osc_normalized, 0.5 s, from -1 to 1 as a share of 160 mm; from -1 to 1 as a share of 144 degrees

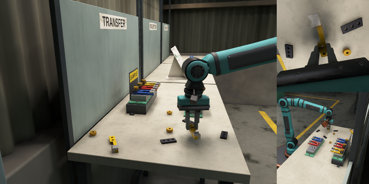R 572 -67 48, 0 0 -100, 99 -11 0, 22. Base. Camera 869 700 406, -11 -96 -26, -99 12 -2

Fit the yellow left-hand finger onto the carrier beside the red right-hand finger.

[-0.303, -0.796, 0.205, -0.001, 0.004, 0.157, 1.00, 0.000, 0.000, 0.000]
